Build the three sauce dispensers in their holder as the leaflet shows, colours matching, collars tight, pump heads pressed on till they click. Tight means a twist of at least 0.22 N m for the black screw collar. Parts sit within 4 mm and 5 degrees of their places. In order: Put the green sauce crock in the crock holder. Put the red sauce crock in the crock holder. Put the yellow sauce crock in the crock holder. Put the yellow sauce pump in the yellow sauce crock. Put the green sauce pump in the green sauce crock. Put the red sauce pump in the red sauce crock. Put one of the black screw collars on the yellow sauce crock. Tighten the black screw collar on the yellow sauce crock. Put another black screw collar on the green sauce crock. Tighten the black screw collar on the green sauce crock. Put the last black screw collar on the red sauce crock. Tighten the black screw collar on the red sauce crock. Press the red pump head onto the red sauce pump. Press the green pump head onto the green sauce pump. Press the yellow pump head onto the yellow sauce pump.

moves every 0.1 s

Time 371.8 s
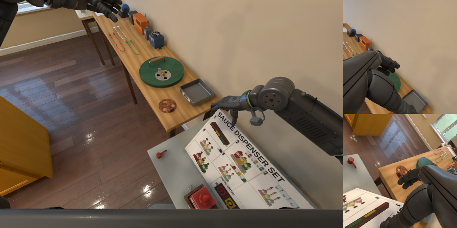C555 R551616328504600496419505559070t513498605i520581605m506580605r492534555l482533550e617584262 L467539359581558507510498401081t513510603i518411604m503411605r489410602l476412586e391558287 E500555

R542494545497500494500e499477525
R554495531497500494500e507473511
R561498519498500495500e510476500
R559507510498500496500
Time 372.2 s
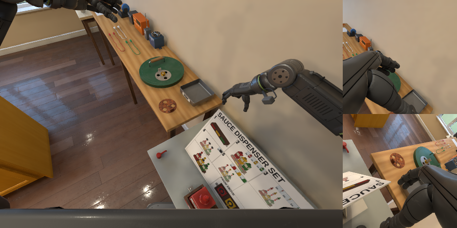C555 R568615341510599492420513558070t513498605i520581605m506580605r492534555l482533550e619576267 L467539358581558507510498401081t513510603i518411604m503411605r489410602l476412586e391558286 E500555

R552518506498501496500
R538535503
R524550502
R512563500500500498500
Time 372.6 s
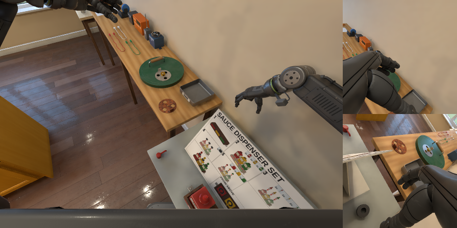C555 R582625343513599489421516559070t513498605i520581605m505580605r492534555l482533550e620576265 L467539358581558507510498401081t513510603i518411604m503411605r489410602l476412586e391558286 E500555

R505570499
R501574498
R499576498
R498577498
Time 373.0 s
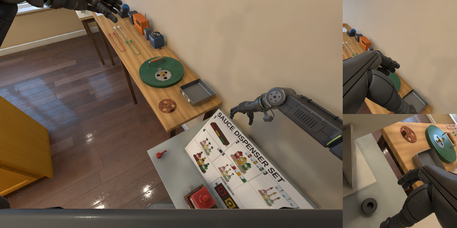C555 R584649343514598489421517558070t513498605i520581605m505580605r492534555l482533550e615585266 L467539358581558507510498401081t513510603i518411604m503411605r489410602l476412586e391558286 E500555

R498576498
R498569498
R498559498
R499545498
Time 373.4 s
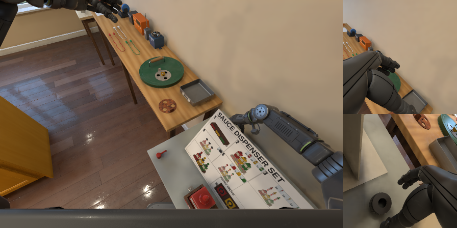C555 R584673343513598489421517558070t513498605i520581605m505580605r492534555l482533550e606595269 L467539358581558507510498401081t513510603i518411604m503411605r489410602l476412586e391558286 E500555

R499531499
R498517499
hold
R499502499
